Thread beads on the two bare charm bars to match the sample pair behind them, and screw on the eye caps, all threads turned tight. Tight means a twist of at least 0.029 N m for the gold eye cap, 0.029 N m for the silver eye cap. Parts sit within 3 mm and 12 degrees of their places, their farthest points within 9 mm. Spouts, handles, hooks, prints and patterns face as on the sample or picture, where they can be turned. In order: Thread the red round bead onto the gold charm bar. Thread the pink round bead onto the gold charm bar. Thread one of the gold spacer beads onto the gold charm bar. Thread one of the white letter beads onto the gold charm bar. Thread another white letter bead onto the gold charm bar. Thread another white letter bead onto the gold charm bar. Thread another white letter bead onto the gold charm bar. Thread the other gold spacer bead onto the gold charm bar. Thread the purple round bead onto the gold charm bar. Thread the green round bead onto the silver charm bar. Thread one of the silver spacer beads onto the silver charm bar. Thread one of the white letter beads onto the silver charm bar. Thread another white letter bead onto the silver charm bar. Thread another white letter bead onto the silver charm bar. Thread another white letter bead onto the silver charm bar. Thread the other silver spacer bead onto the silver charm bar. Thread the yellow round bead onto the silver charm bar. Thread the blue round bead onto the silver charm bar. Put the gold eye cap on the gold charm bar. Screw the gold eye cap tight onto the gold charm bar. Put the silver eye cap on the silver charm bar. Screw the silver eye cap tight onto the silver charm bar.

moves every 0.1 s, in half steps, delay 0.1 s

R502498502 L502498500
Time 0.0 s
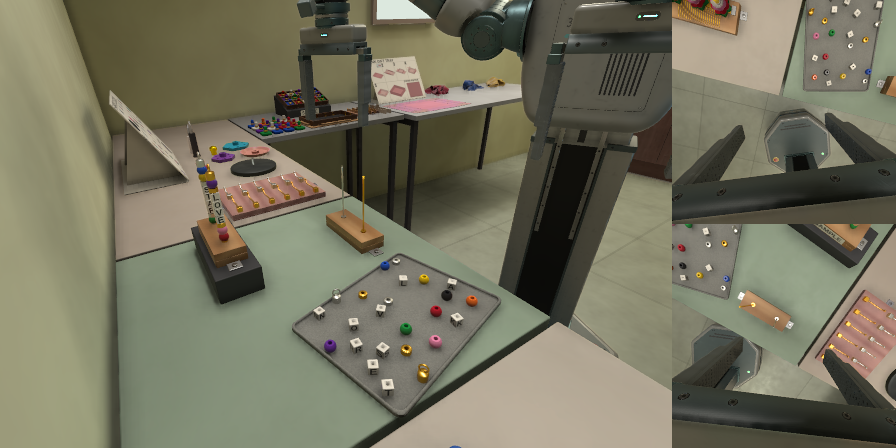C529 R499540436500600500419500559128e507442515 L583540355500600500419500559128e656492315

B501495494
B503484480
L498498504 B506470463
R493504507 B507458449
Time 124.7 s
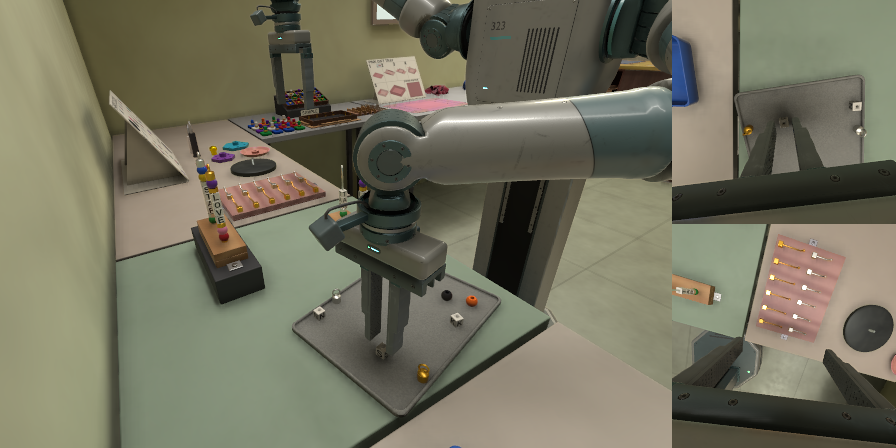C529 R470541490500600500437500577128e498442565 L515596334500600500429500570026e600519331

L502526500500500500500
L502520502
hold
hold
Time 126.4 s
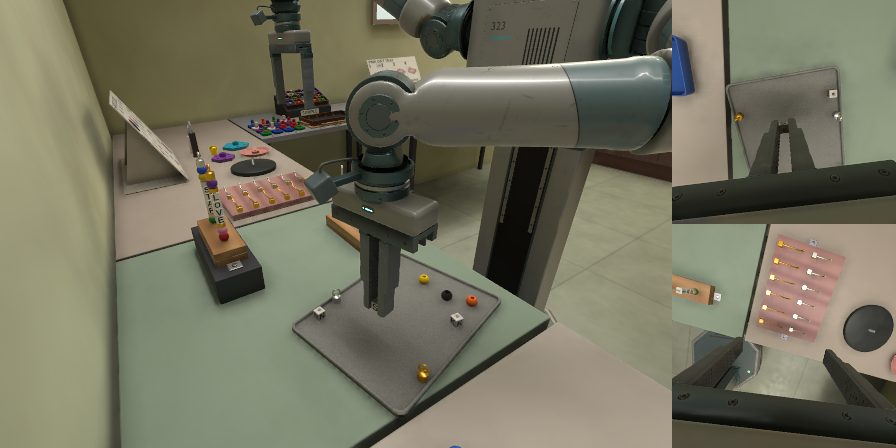C529 R471541490500600500437500577128e498442565 L512581349499600500431500573014e597513332

L487448626500510500500
L485454628500510500500
L485456626500510500500
L485456628502512500500
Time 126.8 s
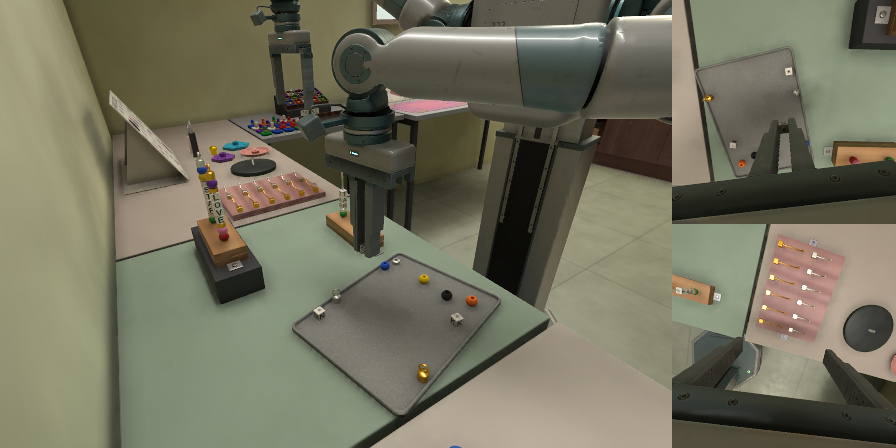C529 R470541490500600500437500577128e498442565 L509572371499600499436500577014e588509337

L485458628502512500500
L485458628502512500500
L485458628500510500500
L485456628500510500500
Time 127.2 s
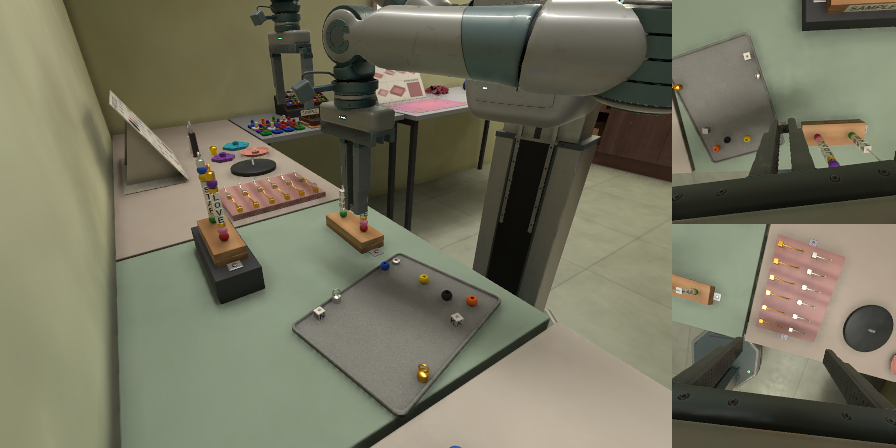C529 R470541490500600500437500577128e498442565 L506565393500600500441500581014e577505346

L485456628500510500500
L485456628502510500500
L487462622502508500500
L488474612502506500500
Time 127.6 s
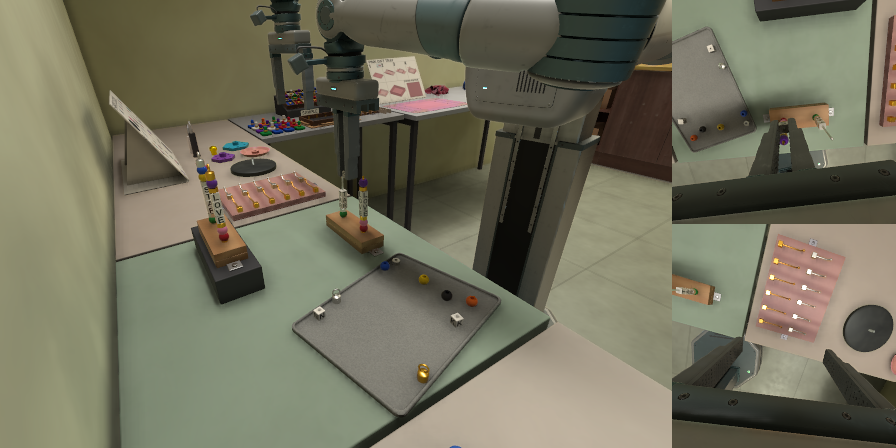C529 R470541490500600500437500577128e498442565 L503558416500600500446500584014e566501359

L491490589500504500500
L494506559
L499514532500502502500
hold
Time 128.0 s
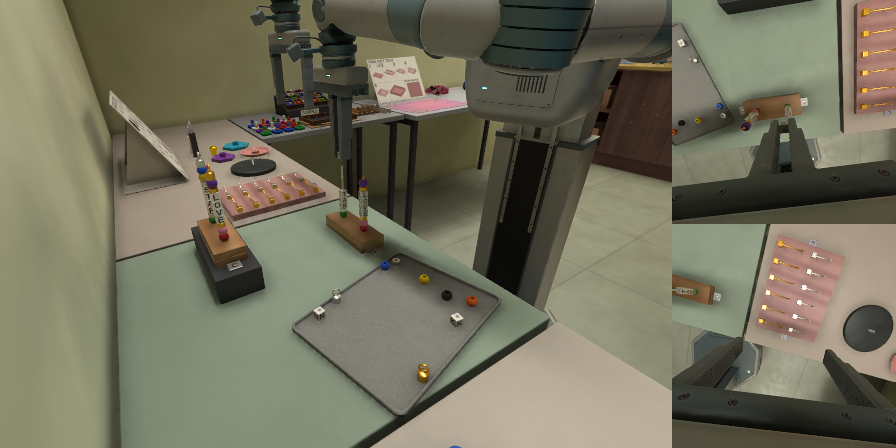C529 R470541490500600500437500577128e498442565 L502558428500600500448500585014e560500367

hold
hold
hold
L502504500
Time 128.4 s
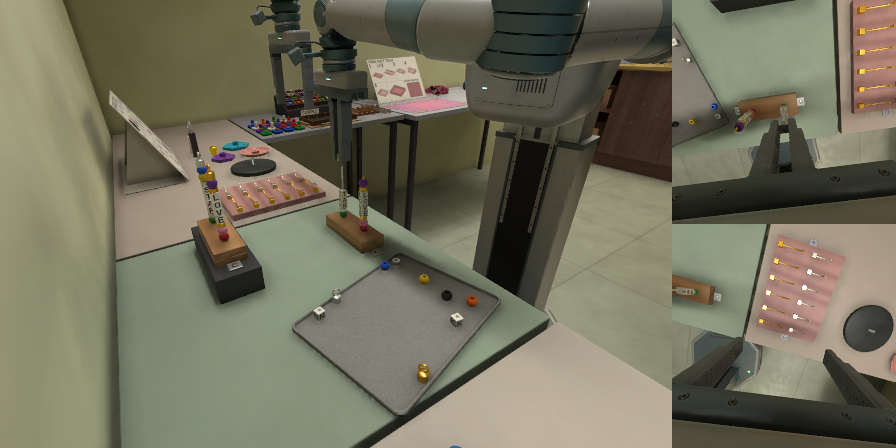C529 R470541490500600500437500577128e498442565 L502559429500600500448500585014e560501367

L502508498
L502512498
L502514498
L502514500
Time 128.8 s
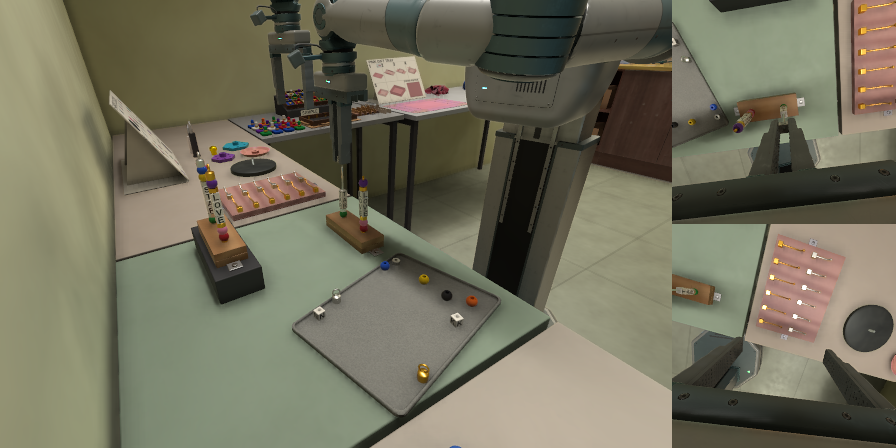C529 R470541490500600500437500577128e498442565 L501561429500600500448500585014e560502367

L502512500
L502508500
hold
L504500500
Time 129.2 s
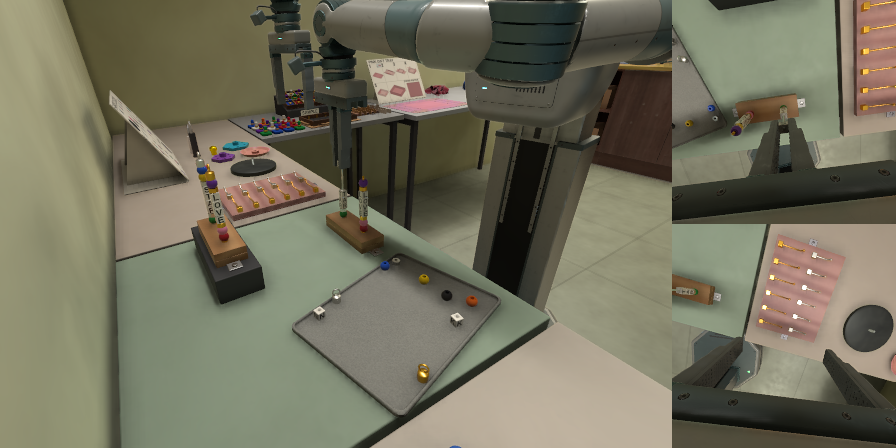C529 R470541490500600500437500577128e498442565 L501563429500600500448500585014e560503367

hold
hold
L502522500
L502546500
L504562500
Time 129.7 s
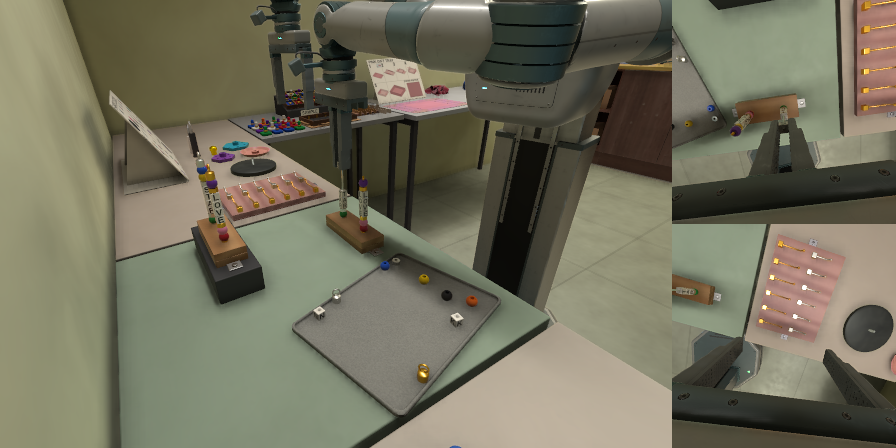C529 R470541490500600500437500577128e498442565 L501565429500600500448500585014e560505367

L504560500
L502544500
L504528500500500500512
hold
